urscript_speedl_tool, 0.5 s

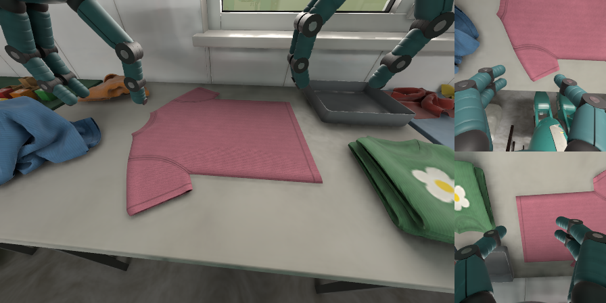R 141 64 199, 0 100 0, -100 0 10, 77, tips 0 -47 146, 12 47 147, -12 47 147. L -167 88 203, 0 100 0, 100 0 -10, 76, tips 0 47 146, 12 -46 147, -12 -46 147. Base. Head 5 45. Camera 1033, 0 71 71, 100 0 0

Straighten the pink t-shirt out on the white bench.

speedl(in_tool([0.014, -0.011, 0.107, -0.01, 0.00, 0.00]), a=5) # right
rq_move(134) # right
set_thumb([0.000, 0.012, 0.000]) # right
set_index([0.000, -0.014, 0.000]) # right
set_middle([0.000, -0.014, 0.000]) # right
speedl(in_tool([-0.062, 0.044, 0.085, 0.00, 0.00, 0.00]), a=5) # left
rq_move(134) # left
set_thumb([0.000, -0.009, 0.000]) # left
set_index([0.000, 0.014, 0.000]) # left
set_middle([0.000, 0.014, 0.000]) # left
set_base([0.000, 0.000, 0.000])
set_head([0.00, 0.00])
